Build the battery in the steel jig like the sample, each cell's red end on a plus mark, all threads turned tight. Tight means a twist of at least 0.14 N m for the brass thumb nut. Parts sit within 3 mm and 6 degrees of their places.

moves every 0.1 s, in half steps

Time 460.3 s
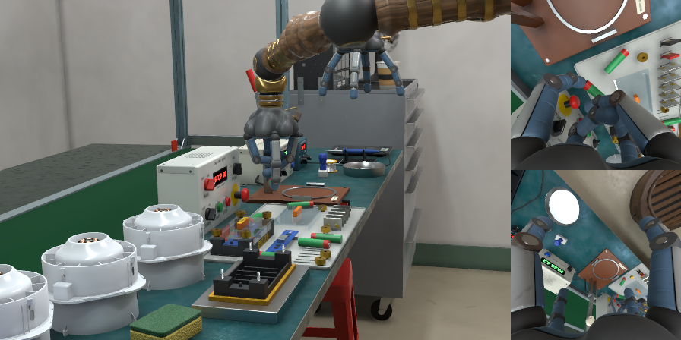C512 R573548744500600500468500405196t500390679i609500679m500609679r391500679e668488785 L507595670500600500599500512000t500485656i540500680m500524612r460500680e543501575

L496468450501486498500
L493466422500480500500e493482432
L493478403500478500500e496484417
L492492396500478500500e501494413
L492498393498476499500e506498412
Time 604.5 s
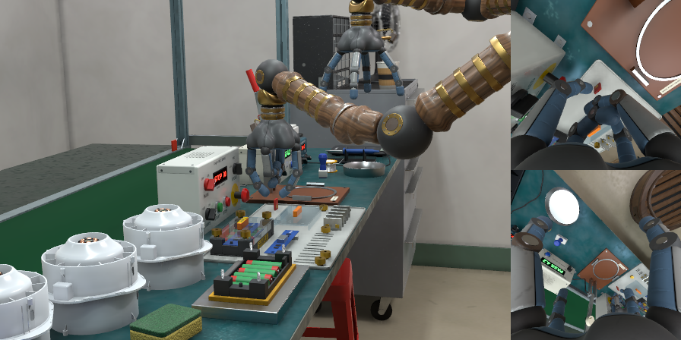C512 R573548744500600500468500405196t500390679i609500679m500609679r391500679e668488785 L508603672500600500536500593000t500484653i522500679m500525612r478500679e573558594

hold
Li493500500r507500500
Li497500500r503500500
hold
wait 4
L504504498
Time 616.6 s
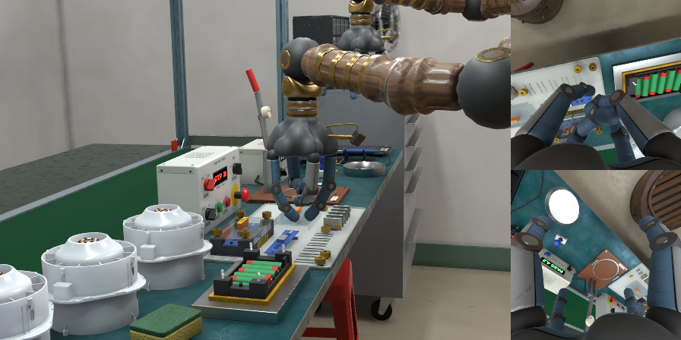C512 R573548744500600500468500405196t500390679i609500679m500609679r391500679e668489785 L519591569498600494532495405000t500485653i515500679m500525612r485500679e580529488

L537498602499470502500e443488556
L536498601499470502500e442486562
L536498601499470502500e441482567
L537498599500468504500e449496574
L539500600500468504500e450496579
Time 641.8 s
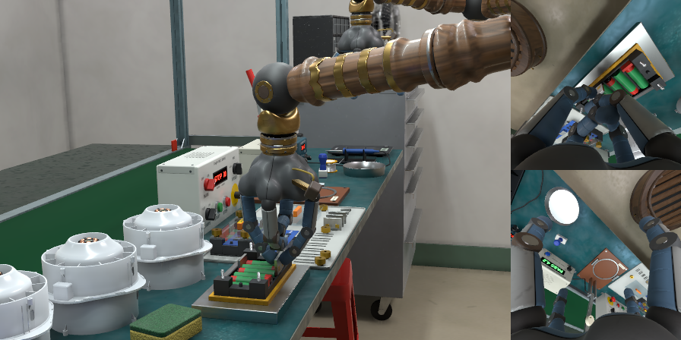C512 R573548744500600500468500405196t500390679i609500679m500609679r391500679e668489785 L505600531499600510468509406000t500486654i509499678m500525613r489500679e593510469

L503506499
L504502498496500502500
L504502500489500502500
L504502505486500503500
L503506507491500504500
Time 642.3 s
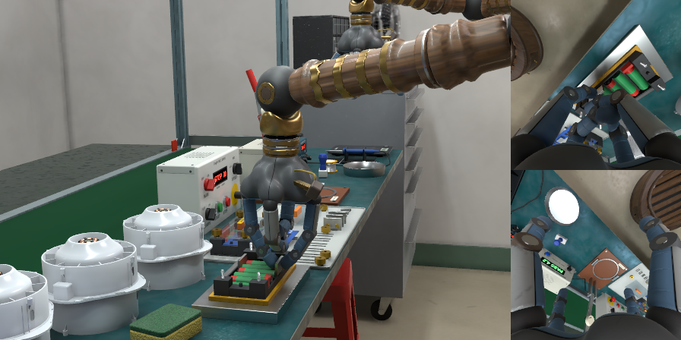C512 R573548744500600500468500405196t500390679i609500679m500609679r391500679e668489785 L506602531497600503468501405000t500486654i509499678m500525613r489500679e592509470

L502508504
hold
Li500501501r502500500
Li500502502r503500500
Li499502501r504500500
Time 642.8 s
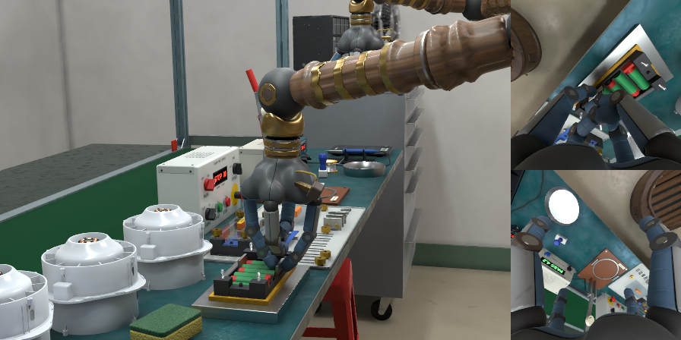C512 R573548744500600500468500405196t500390679i609500679m500609679r391500679e668489785 L506603531496600502468501405000t500486654i511500680m500525613r489500679e591509470

Li499502501r501500500
Li498501500r498500500
Li498500498r493500501
Li500498499r493499501
Li504497500r493499501
Li504496500r492499502
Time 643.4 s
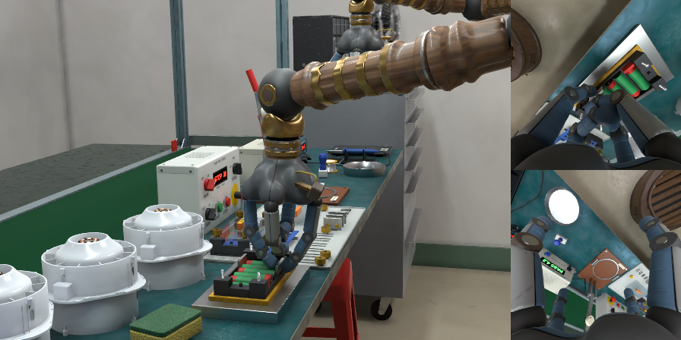C512 R573548744500600500468500405196t500390679i609500679m500609679r391500679e668489785 L506603531496600502468501405000t500486654i512500680m500525613r487500678e591510470

Li500499499
Li498501499r493499503
Lr499499502
Lr505499500
Li499501500r507499499
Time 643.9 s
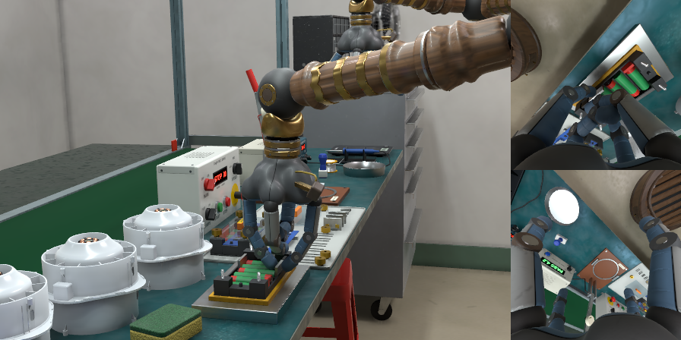C512 R573548744500600500468500405196t500390679i609500679m500609679r391500679e668489785 L506603531496600502468501405000t500486654i512499680m500525613r487500679e591509470

Lr507499498
Lr505500499
Lr502500501
L503490499i498501500r499500501
L504476500i497501499r495499501e492482502
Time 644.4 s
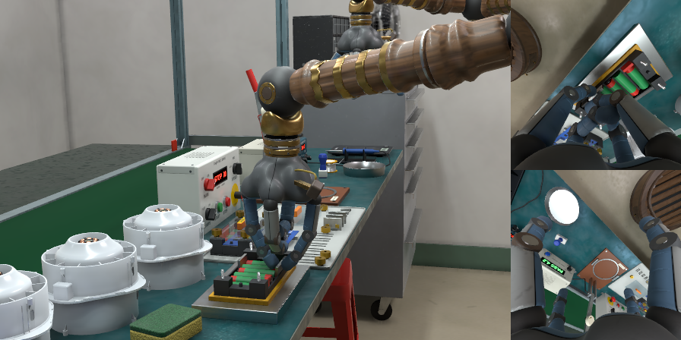C512 R573548744500600500468500405196t500390679i609500679m500609679r391500679e668489785 L506601531496600502468501405000t500486654i512500680m500525613r489500680e591509470

L509456515498492499500i496500499r493499501
L516440538498480499500i499500499r494500500
L525454565497472501500i503499499r498500499
L530480583497466501500i505499501r501500499e465500525
L534496592498464499500i504500500e461512532
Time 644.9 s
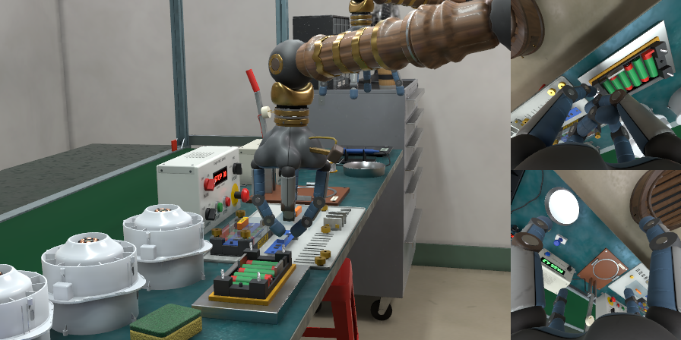C512 R573548744500600500468500405196t500390679i609500679m500609679r391500679e668489785 L511592547496600499492499400000t500486654i513500679m500525613r485500679e587504472

L533498594498464499500i503500500e457518539
L534498592499462502500e453516544
L536500593499462502500e454520547
L536500593497464501500e451520552
L534498592499464502500
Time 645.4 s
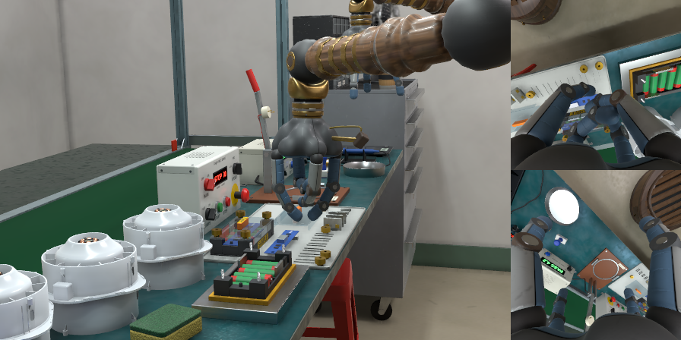C512 R573548744500600500468500405196t500390679i609500679m500609679r391500679e668489785 L520592573496600495527496404000t500486654i515500679m500525613r485500679e575509484

L532498591499462502500
L534498592499462502500
L534500592499464502500e452522572
L534500592499464502500e454520577
L535498591498462503500e458526582
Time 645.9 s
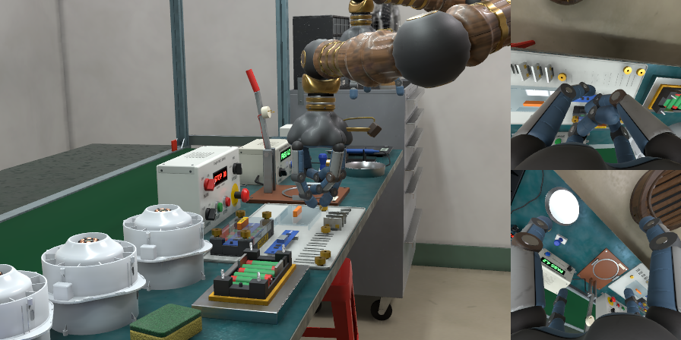C512 R573548744500600500468500405196t500390679i609500679m500609679r391500679e668489785 L529592599496600492560496420000t500486654i515500679m500525613r485500679e562516502

L535498591498462503500e461526584
L534500592500464504500e463524588
L532500591500464504500e468524588
L533500590498464503500e472524593
L533500590500464504500e477522597
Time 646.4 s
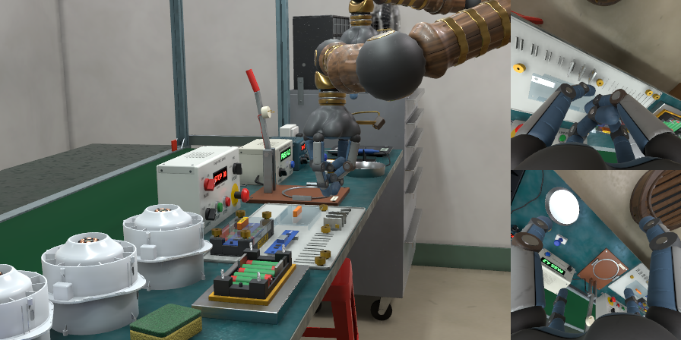C512 R573548744500600500468500405196t500390679i609500679m500609679r391500679e668489785 L538592625496599488584497446000t500486654i515500679m500525613r485500679e552522527

L530516583500464504500e486528590
L526536571500464504500e495536579
L519546545500472504500
L509546515500482504500
L503532499
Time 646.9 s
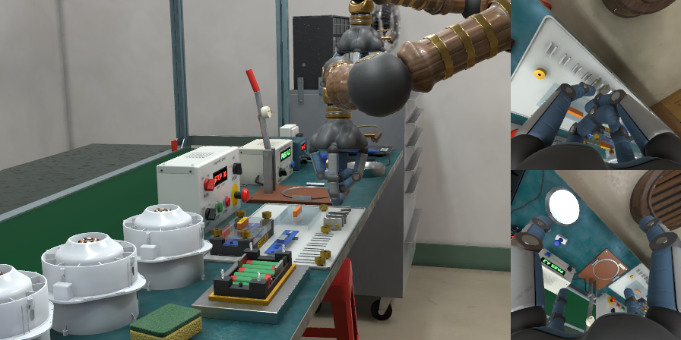C512 R573548744500600500468500405196t500390679i609500679m500609679r391500679e668489785 L543601639496599485595499469000t500486654i515500679m500525613r485500679e551531545

L500514496502498501500
hold
L501500498
hold
hold
hold
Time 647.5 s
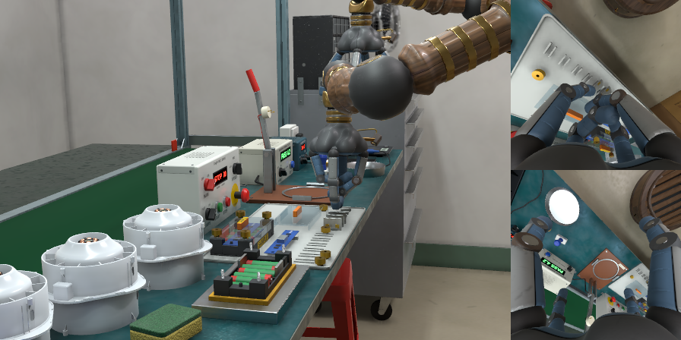C512 R573548744500600500468500405196t500390679i609500679m500609679r391500679e668489785 L543603639496599485595500470000t500486654i515500679m500525613r485500679e552532544

hold
hold
L502498494
hold
hold
L501500498
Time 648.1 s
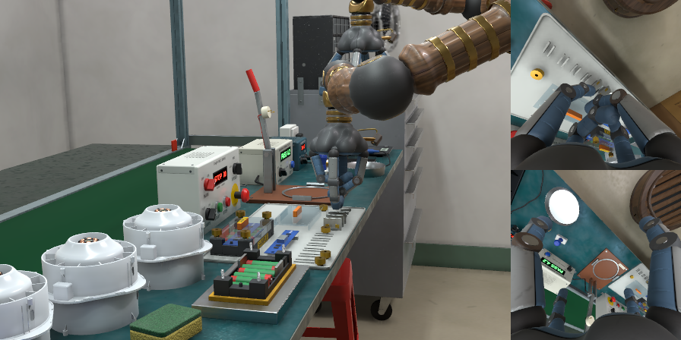C512 R573548744500600500468500405196t500390679i609500679m500609679r391500679e668489785 L543603638496599486595500470000t500486654i515500679m500525613r485500679e552532544

hold
L499500497
L499506494
L500512493502498501500
L502514494
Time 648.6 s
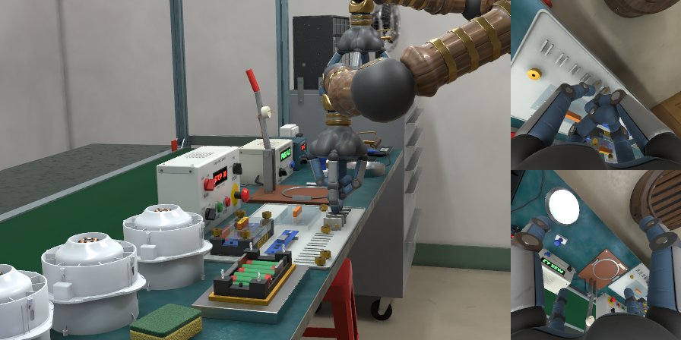C512 R573548744500600500468500405196t500390679i609500679m500609679r391500679e668489785 L542605637496599486596500471000t500486654i515500679m500525613r485500679e552533543

L502512497
L502510501
L502508504
L503506502
L503504499
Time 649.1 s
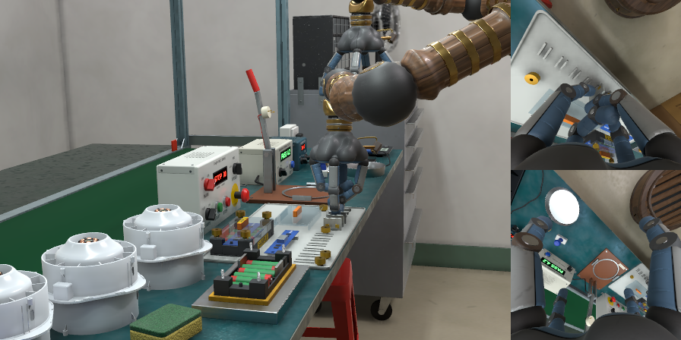C512 R573548744500600500468500405196t500390679i609500679m500609679r391500679e668489785 L543608638496599486596500471000t500486654i515500679m500525613r485500679e553535544

hold
hold
Li495500500r505500500
hold
hold
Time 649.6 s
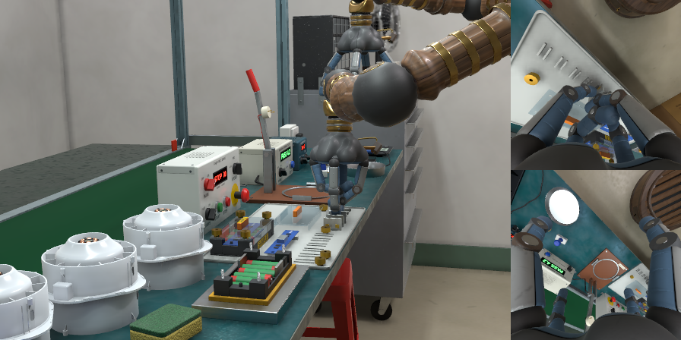C512 R573548744500600500468500405196t500390679i609500679m500609679r391500679e668489785 L543608638496599486596500471000t500486654i511500679m500525613r488500680e553535544

hold
Li497500499r503501498
Li496500498r505501497
Li495500498r506501497
Li494500497r507501496
Li494499497
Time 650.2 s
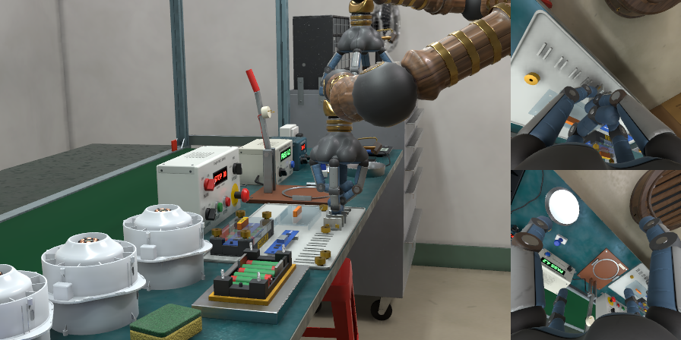C512 R573548744500600500468500405196t500390679i609500679m500609679r391500679e668489785 L543608638496599486596500471000t500486654i510500679m500525613r489500679e553535544

Li493499496r508500495
hold
hold
L501486498e494488506
L501472498500502500500
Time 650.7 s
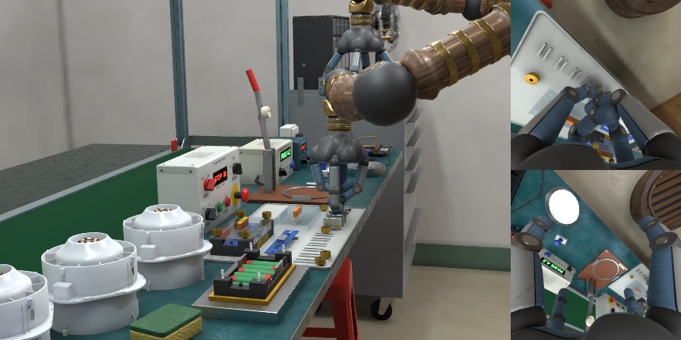C512 R573548744500600500468500405196t500390679i609500679m500609679r391500679e668489785 L543607638496599486596500471000t500486654i510500679m500525613r490500679e552534544

L499456497501508498500
L499444494500512496500
L496450491499512497500
L495466490501510498500
L498484492501506498500
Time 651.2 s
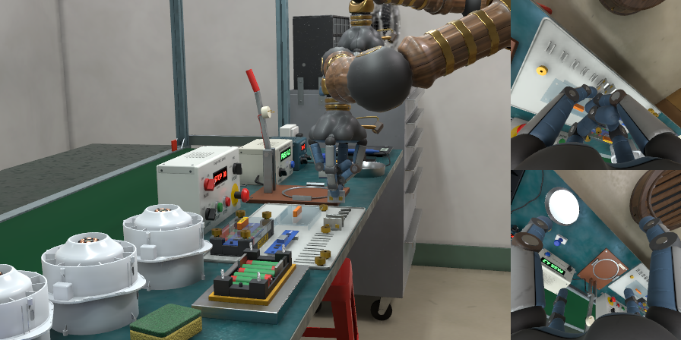C512 R573548744500600500468500405196t500390679i609500679m500609679r391500679e668489785 L542595637496599487593499462000t500486654i510500679m500525613r490500679e550528542

L500494496
hold
hold
L495488490500504500500e488464497
L489478476499512497500e483440482
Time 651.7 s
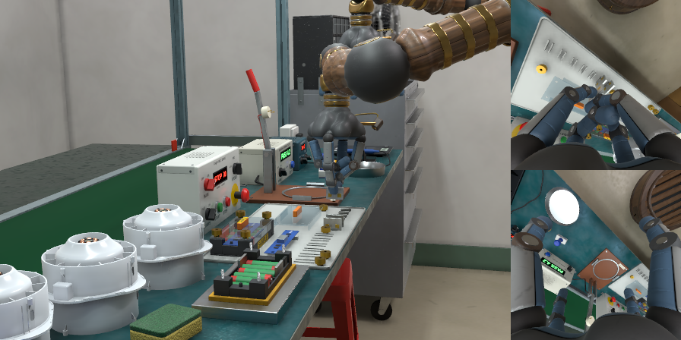C512 R573548744500600500468500405196t500390679i609500679m500609679r391500679e668489785 L541593635496599487591498459000t500486654i510500679m500525613r490500679e549524541

L478474453500520496500e493450458
L466476431503526495500e506466435
L457486414503532495500e515476424
L452494408502534494500e521478418
L452498408502534494500e525482423
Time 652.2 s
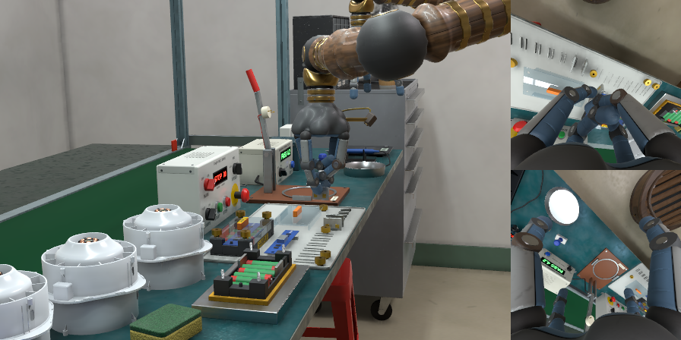C512 R573548744500600500468500405196t500390679i609500679m500609679r391500679e668489785 L531590617498599489578495437000t500486654i510500679m500525613r490500679e552514522

L452498408502536494500e527484427
L453500406502536494500e528484433
L453500406502534494500e528480437
L452498408502534497500e528482444
L452498408502536497500e531490447
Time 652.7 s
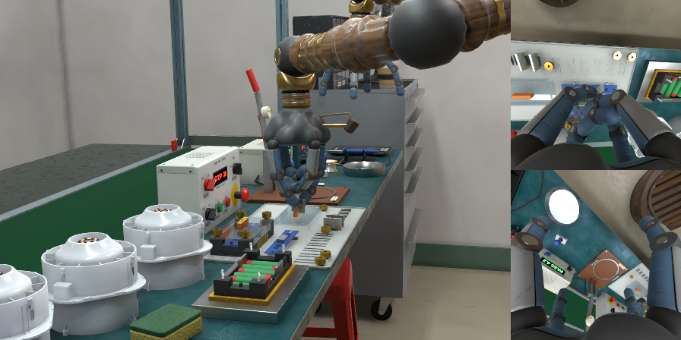C512 R573548744500600500468500405196t500390679i609500679m500609679r391500679e668489785 L518590591500600492552493415000t500486654i510500679m500525613r490500679e560509502

L453498409502536497500e533502452
L453498409502534497500e532502456
L453498409502534497500e524490466
L452498408502536497500e522486469
L452498408502536497500e519488474
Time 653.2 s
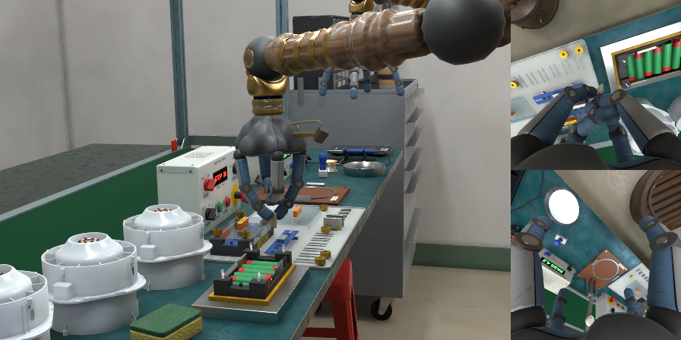C512 R573548744500600500468500405196t500390679i609500679m500609679r391500679e668489785 L503590563502600495516495401000t500486654i510500679m500525613r490500679e569507489

L452498408504536498500e517488477
L453498409504536498500e513490482
L453500409503534499500e511492486
L456504413503534499500e508496491
L460510418503534499500e501500498
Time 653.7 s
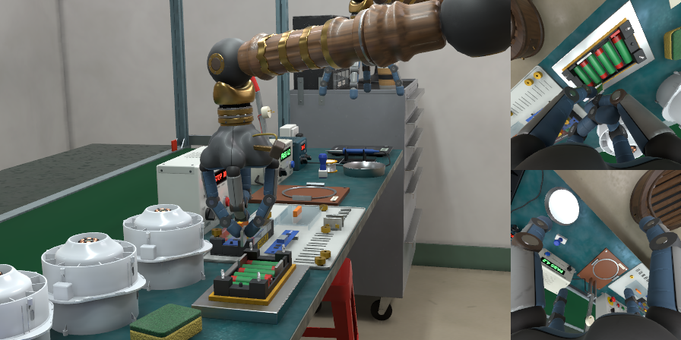C512 R573548744500600500468500405196t500390679i609500679m500609679r391500679e668489785 L489591538504600498482499402000t500486654i510500679m500525613r490500679e574504484

L471526441503528499500
L486540470500520500500
L498534489499510502500
L501516498499504502500
L502504501
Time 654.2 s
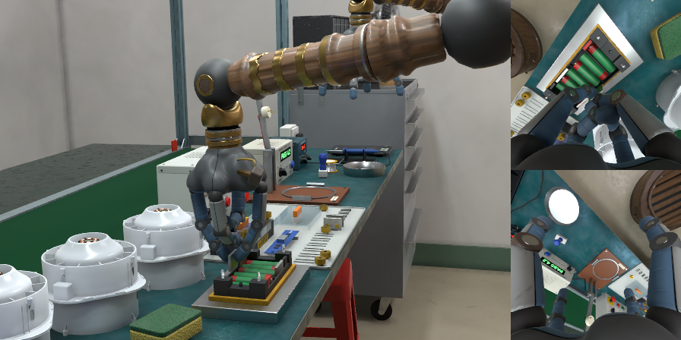C512 R572548744500600500468500405196t500390679i609500679m500609679r391500679e668489785 L486598531504600499469500405000t500486654i510500679m500525613r490500679e574508484

hold
hold
hold
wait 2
L503498502
hold
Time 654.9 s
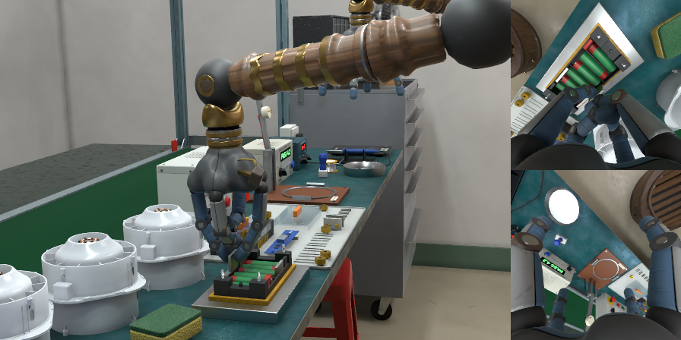C512 R573548744500600500468500405196t500390679i609500679m500609679r391500679e668489785 L486598532504600499469500405000t500486654i510500679m500525613r490500679e574508484

L503498502
hold
hold
hold
L502498501496502502500
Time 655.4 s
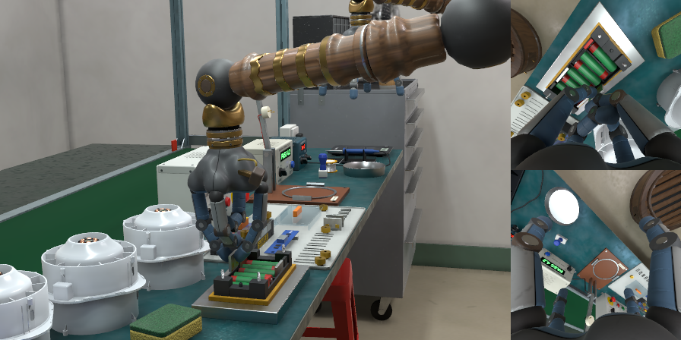C512 R573548744500600500468500405196t500390679i609500679m500609679r391500679e668489785 L486598532504600498469499405000t500486654i510500679m500525613r490500679e574508484

L503500502491504504500
L503502502491502504500
L503506502492500502500
L503510502494500501500
L502508501
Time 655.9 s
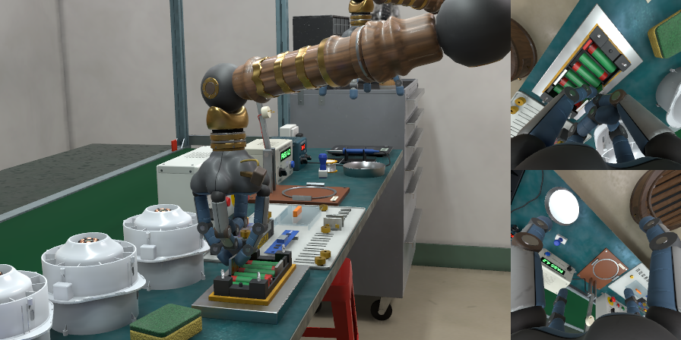C512 R573548744500600500468500405196t500390679i609500679m500609679r391500679e668489785 L486601532502600491468492406000t500486654i510500679m500525613r490500679e573508485

L502504501502500501500
L502502501506500499500
L501502498509500496500
L500504496512500496500
L500506496510500499500
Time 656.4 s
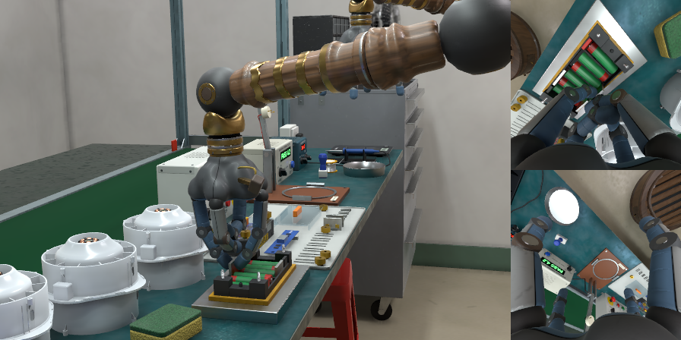C512 R573548744500600500468500405196t500390679i609500679m500609679r391500679e668489785 L486602532504600498468499405000t500486654i510500679m500525613r490500679e574510485

L501506498504500500500
L503502499i500500499r501500500
Li500501500
L502500501
Li499501500r504500499
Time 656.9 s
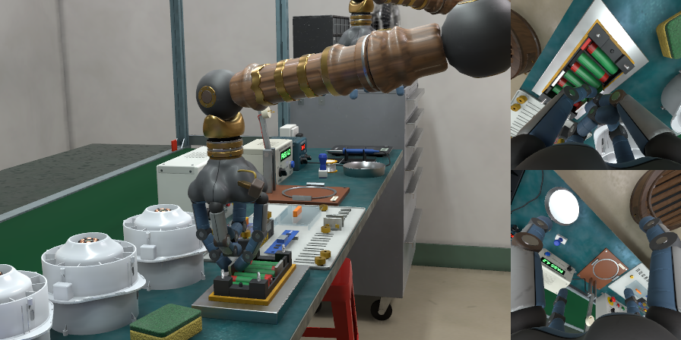C512 R573548744500600500468500405196t500390679i609500679m500609679r391500679e668489785 L486603532504600500468501405000t500486654i510500679m500525613r488500680e575511485

Li498501500r506500498
L503494499i498500500r507499497
L503486499i497500500r508499496e493488503
L503480499i496499498r508499495
L502478501i494499496r506499496
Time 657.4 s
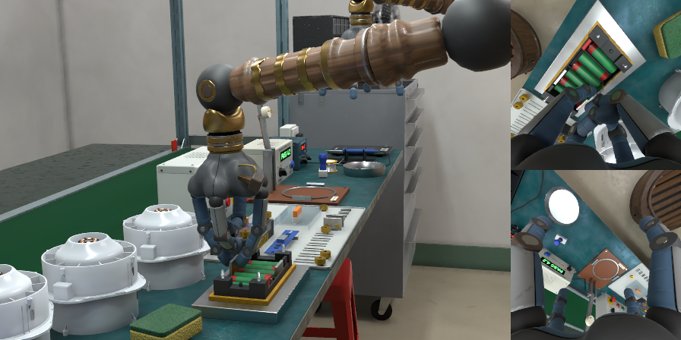C512 R572548744500600500468500405196t500390679i609500679m500609679r391500679e668489785 L486600532504600499468501405000t500486654i512500681m500525613r491500679e575509484

L502484501r503500497
L502490501i494500496r502501498
Li493500495r501501498
hold
hold
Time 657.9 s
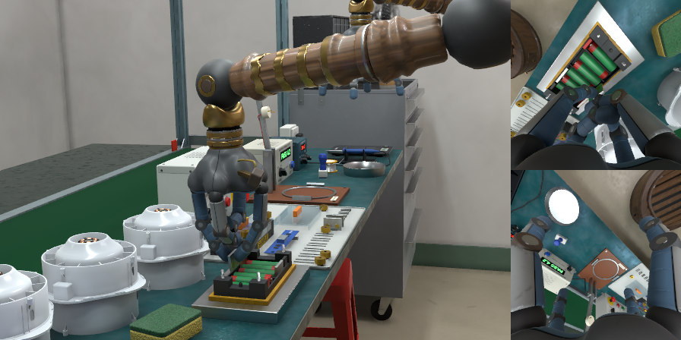C512 R572548744500600500468500405196t500390679i609500679m500609679r391500679e668489785 L486598532504600500468501405000t500486654i510500678m500525613r488500679e575508484

L502498501494498501500
L501502503489498502500
L502506504489500502500
L503508502491500504500
L502508501
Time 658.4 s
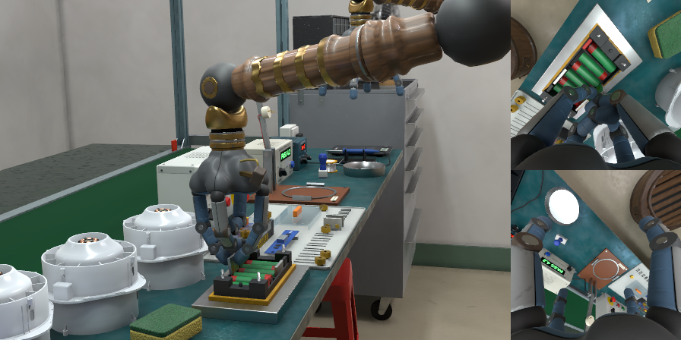C512 R572548744500600500468500405196t500390679i609500679m500609679r391500679e668489785 L486600532502600491469492405000t500486654i509500678m500525613r488500679e573508485

L502508501
L502506501
L501502503504500498500
L500502500509500496500
L500502496514500497500
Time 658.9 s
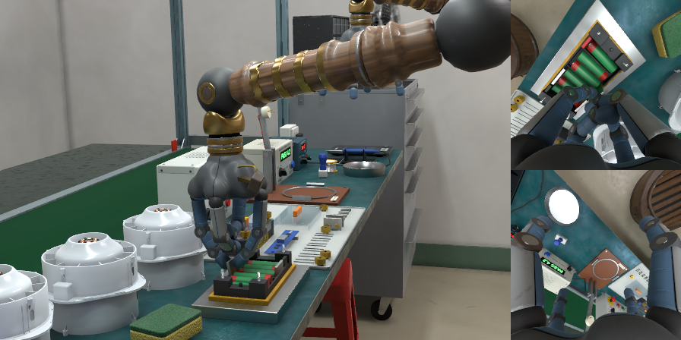C512 R573548744500600500468500405196t500390679i609500679m500609679r391500679e668489785 L486602532503600496469497405000t500486654i509500677m500525613r488500679e573509486

L503504495
L502506497503500499500
hold
hold
Li507500501r497500500
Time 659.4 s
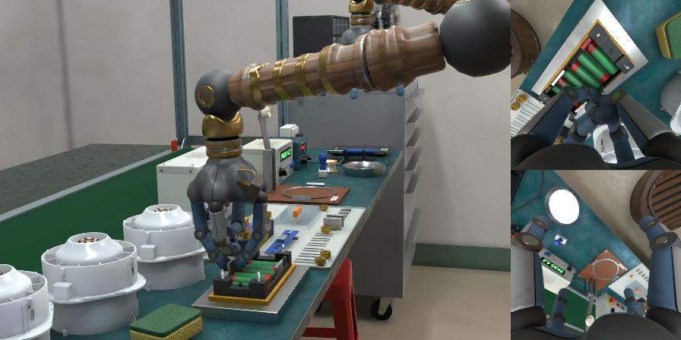C512 R573548744500600500468500405196t500390679i609500679m500609679r391500679e668489785 L486603532504600499469500405000t500486654i509499677m500525613r488500679e574511485

Lr494500500
Li507500501r493500501
L503498499r496500501
Li503500500r501500500
Li501500500r503500500
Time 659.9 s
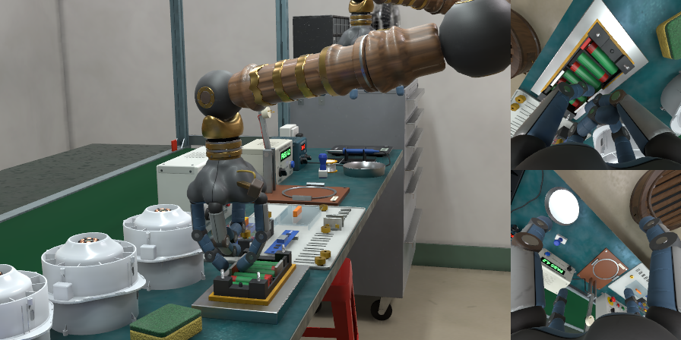C512 R573548744500600500468500405196t500390679i609500679m500609679r391500679e668489785 L486603532504600499469500405000t500486654i516499678m500525613r483500679e574511485

Li499500500
hold
Li498500501
hold
Li499501501
Li499501501
L502498501
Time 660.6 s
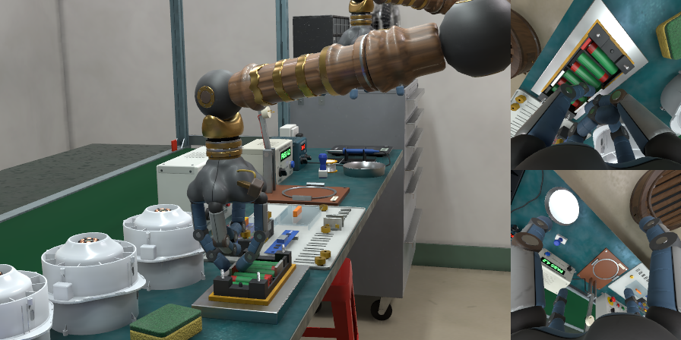C512 R573548744500600500468500405196t500390679i609500679m500609679r391500679e668489785 L486603532504600499469500405000t500486654i514500679m500525613r485500679e574511485

L502484501i499501500
L502468504500498500500i500501499e496478500
L513450520499488502500i500500499
L527444543497476501500
L537462566496470502500
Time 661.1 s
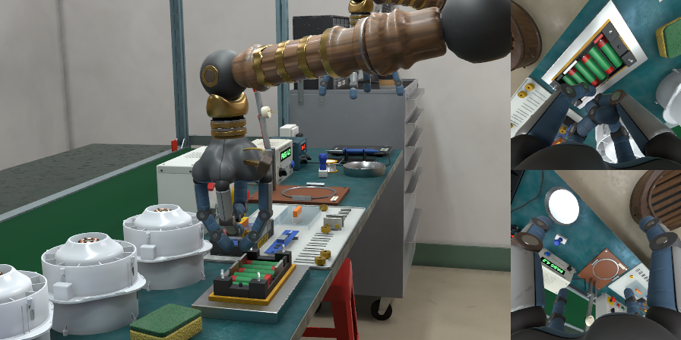C512 R573548744500600500468500405196t500390679i609500679m500609679r391500679e668489785 L488593537504600498478499402000t500486654i514501678m500525613r485500679e574506484

L546486581496466502500i501499501e487498513
L549498588496464502500
L549498588496464502500
L550498586498462503500e477512528
L552498587498462503500e476510530
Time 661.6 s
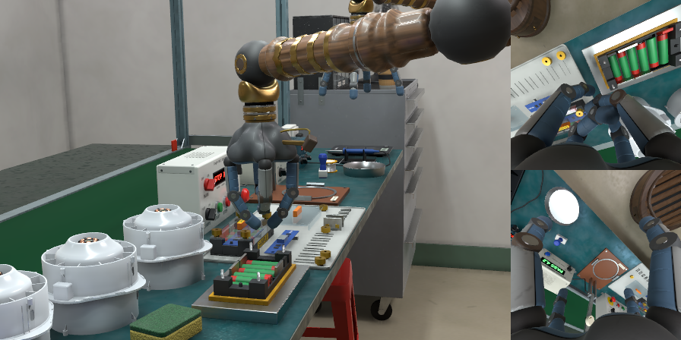C512 R572548744500600500468500405196t500390679i609500679m500609679r391500679e668489785 L501592560501600495513495401000t500486654i515500679m500525613r485500679e571507487

L550498586498464503500
L550500586499464502500
L548498585498464503500
L550498586498464503500e468518551
L551500584498462503500e467512552
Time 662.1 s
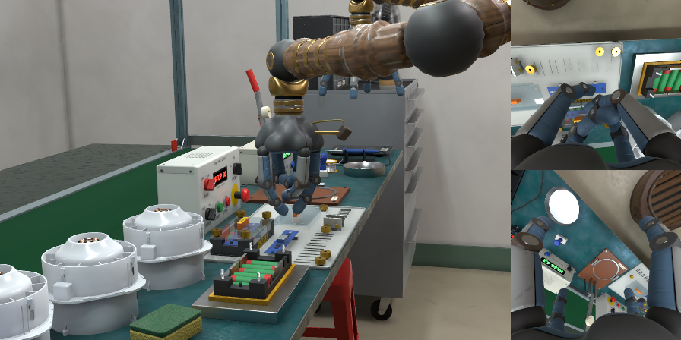C512 R573548744500600500468500405196t500390679i609500679m500609679r391500679e668489785 L513592582499600493543494410000t500486654i515500679m500525613r485500679e564512498

L550500586498462503500
L550498586497464505500
L550498586498464506500
L549500583498464506500e472524570
L549500583500464504500e472518574
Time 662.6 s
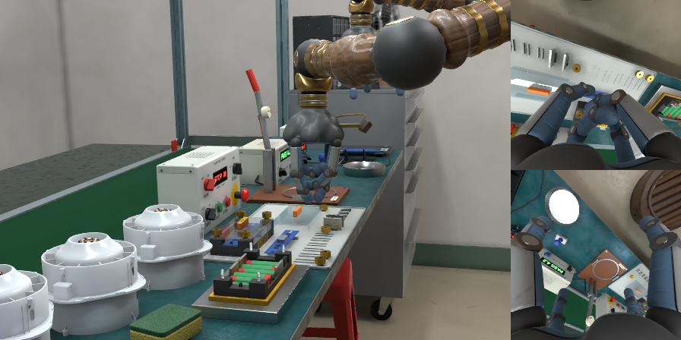C512 R573548744500600500468500405196t500390679i609500679m500609679r391500679e668489785 L528592608498599489575494434000t500486654i515500679m500525613r485500679e555517515

L548498585500464504500
L549502583498464506500
L546522574498464506500
L536542558498466506500e494536565
L522548533500476504500
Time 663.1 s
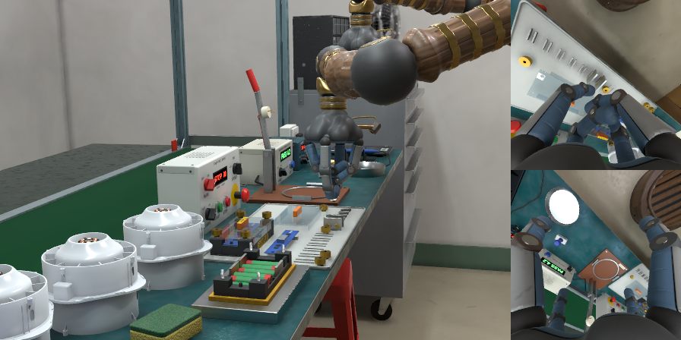C512 R573548744500600500468500405196t500390679i609500679m500609679r391500679e668489785 L540597630496599486593498464000t500486654i515500679m500525613r485500679e551525536

L508542510501486503500
L501526498503492502500
L500510496
L502502497
hold
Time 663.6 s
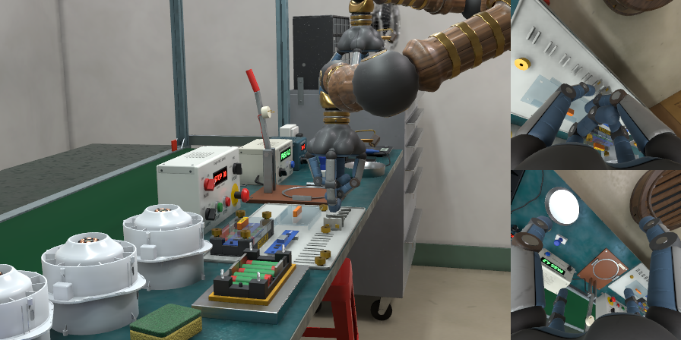C512 R573548744500600500468500405196t500390679i609500679m500609679r391500679e668489785 L541603631496599486596500471000t500486654i515500679m500525613r485500679e552530537

hold
hold
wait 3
L500500496
hold
hold
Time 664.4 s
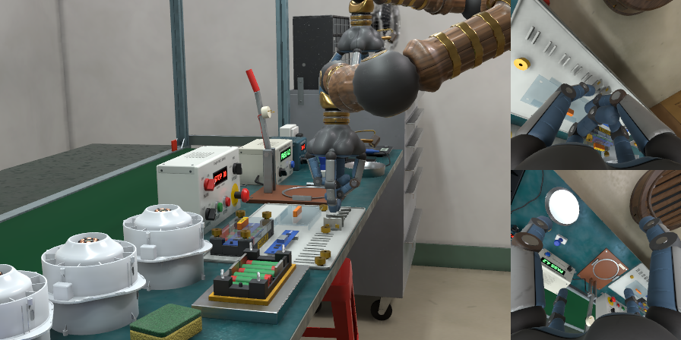C512 R573548744500600500468500405196t500390679i609500679m500609679r391500679e668489785 L541603631496599486596500470000t500486654i515500679m500525613r485500679e552530537

L502498497
hold
L500502496
L502510494
L500514493500498500500
L500512493
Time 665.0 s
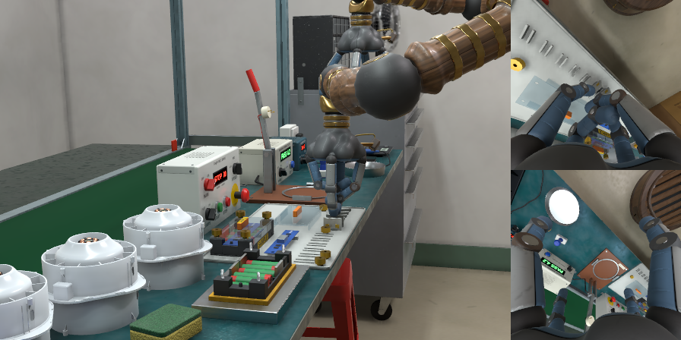C512 R573548744500600500468500405196t500390679i609500679m500609679r391500679e668489785 L541606630496599486596500471000t500486654i515500679m500525613r485500679e553531536

L502510497
L502510501
L502508504
L503506502
hold
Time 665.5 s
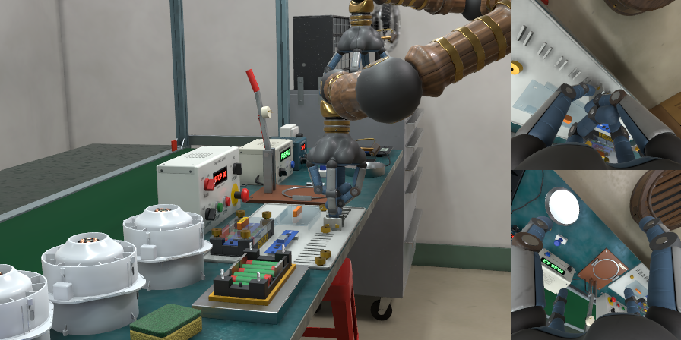C512 R573548744500600500468500405196t500390679i609500679m500609679r391500679e668489785 L541608631496599486596500471000t500486654i515500679m500525613r485500679e553532537

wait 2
Li495500499r505500499
hold
Lr504500500
Li498500500
Li497501499r503500500
